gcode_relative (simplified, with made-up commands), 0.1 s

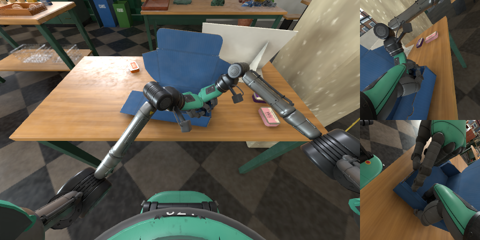R 520 -127 822, 8 -16 -98, 4 99 -16, 0, tips 17 33 122, 17 51 122, 6 46 63, -10 44 57, -22 42 51. L 438 -55 875, 15 -8 -99, -51 85 -15, 0, tips 33 -78 95, 30 -113 120, 5 -40 64, -10 -38 59, -22 -38 54. Base. Head 0 46. Camera 140 1 1264, 58 0 -81, 0 -100 0

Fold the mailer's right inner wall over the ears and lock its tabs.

T1 G91 G1 X0.0 Y0.0 Z0.0 A0.0 B0.0 C0.0 S0.0
T1 M100 (thumb) -0.7 -1.3 1.9
T2 G91 G1 X-0.4 Y-0.6 Z-0.2
